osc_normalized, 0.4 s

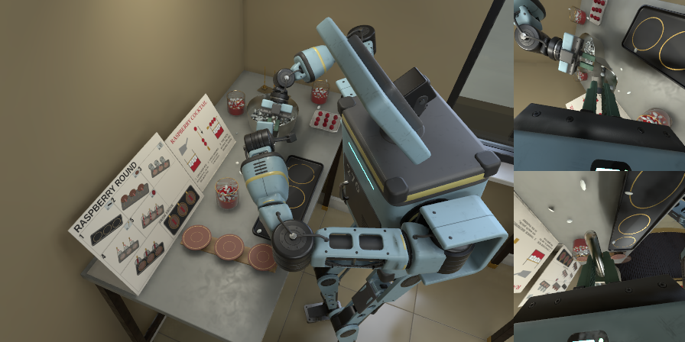R 256 -403 1027, 35 57 -74, -91 41 -11, 15. L 298 -288 1125, -29 -74 -61, 21 58 -79, 10. Base. Camera 529 609 1970, -15 -66 -74, -98 20 1

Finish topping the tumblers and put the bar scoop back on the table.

[0.000, 0.000, 0.000, 0.000, 0.000, 0.000, 1.00, -0.062, -0.157, -0.118, 0.134, -0.054, -0.004, 0.85, 0.000, 0.000, 0.000]
